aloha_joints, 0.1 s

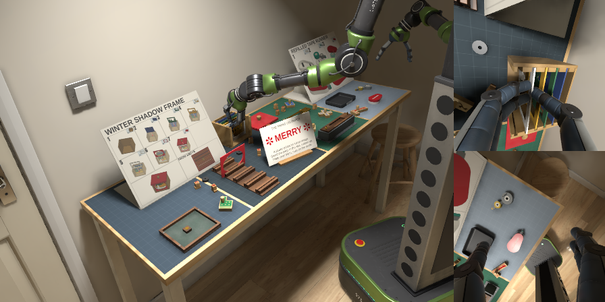R joints 15 -2 105 40 -84 106, 501 -257 1016, 13 0 -99, -51 -86 -6, 126, tips 0 -75 146, 12 74 147, -12 74 147. L joints 55 8 72 48 -34 122, 445 628 919, 30 14 -94, 84 43 33, 0, tips 0 9 145, 12 -5 145, -12 -5 145. Torso joints 827. Base. Camera -852 1083 1590, 82 -26 -51, -36 -93 -9
[0.967, 0.135, 1.263, 0.837, -0.592, 2.136, 0.00, 0.000, 0.009, 0.145, 0.012, -0.005, 0.145, -0.012, -0.005, 0.145, 0.266, -0.031, 1.827, 0.702, -1.475, 1.848, 1.00, 0.000, -0.075, 0.146, 0.012, 0.074, 0.147, -0.012, 0.074, 0.147, 0.827, 0.000, 0.000, 0.000]

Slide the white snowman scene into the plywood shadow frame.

[0.973, 0.127, 1.264, 0.888, -0.581, 2.088, 0.00, 0.000, 0.009, 0.144, 0.012, -0.004, 0.145, -0.012, -0.004, 0.145, 0.265, -0.031, 1.827, 0.702, -1.474, 1.848, 1.00, 0.000, -0.075, 0.146, 0.012, 0.074, 0.147, -0.012, 0.074, 0.147, 0.827, 0.000, 0.000, 0.000]
